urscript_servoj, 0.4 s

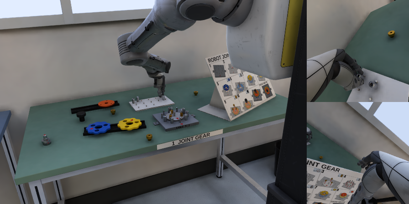R joints 47 89 -38 115 -108 66 -137, 559 -359 353, 0 0 -100, 100 0 0, 104, tips 9 -10 133, 25 112 135, 7 113 135, -11 113 131. L joints 60 25 -77 59 61 -32 16, 785 76 34, 0 0 -100, -80 61 0, 6, tips 16 -38 134, 26 -61 136, 6 -59 135, -11 -44 71. Torso joints 882. Base. Camera -458 552 514, 88 -30 -37, -35 -94 -5
servoj([0.8196, 1.5521, -0.6598, 2.0012, -1.8781, 1.1452, -2.3930]) # right
rq_move(0) # right
set_thumb([0.009, -0.010, 0.133]) # right
set_index([0.025, 0.112, 0.135]) # right
set_middle([0.007, 0.113, 0.135]) # right
set_ring([-0.011, 0.113, 0.131]) # right
servoj([1.0412, 0.4415, -1.3373, 1.0285, 1.0660, -0.5645, 0.2846]) # left
rq_move(240) # left
set_thumb([0.016, -0.038, 0.134]) # left
set_index([0.026, -0.061, 0.136]) # left
set_middle([0.006, -0.059, 0.135]) # left
set_ring([-0.011, -0.044, 0.071]) # left
set_torso([0.882])
set_base([0.000, 0.000, 0.0000])

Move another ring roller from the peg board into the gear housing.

servoj([0.8205, 1.5530, -0.6591, 2.0046, -1.8784, 1.1470, -2.3900]) # right
servoj([1.0133, 0.6016, -1.2903, 1.3496, 0.8941, -0.6937, 0.4990]) # left
rq_move(255) # left
set_thumb([0.018, -0.050, 0.131]) # left
set_index([0.024, -0.055, 0.134]) # left
set_middle([0.006, -0.055, 0.133]) # left
set_ring([-0.011, -0.044, 0.066]) # left
set_base([0.000, 0.000, -0.0004])
